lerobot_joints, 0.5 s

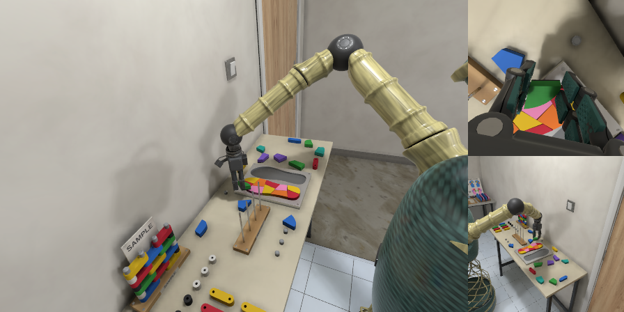R joints 130 24 39 101 -54 -58 8, 751 -117 85, -1 0 -100, 66 -75 0, 42. Torso joints 514. Base. Camera 209 487 730, 57 -63 -53, -79 -61 -12
{"j1.pos": 130.2, "j2.pos": 24.4, "j3.pos": 39.2, "j4.pos": 101.2, "j5.pos": -54.1, "j6.pos": -58.3, "j7.pos": 7.8, "grip.pos": 37, "t1.pos": 514.2, "forward.pos": 0.0, "left.pos": 0.0, "turn_left.pos": 0.0}

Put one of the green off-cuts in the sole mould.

{"j1.pos": 127.4, "j2.pos": 35.5, "j3.pos": 41.8, "j4.pos": 99.9, "j5.pos": -61.5, "j6.pos": -64.8, "j7.pos": -35.3, "grip.pos": 35, "t1.pos": 514.6, "forward.pos": 0.0, "left.pos": 0.0, "turn_left.pos": 0.0}
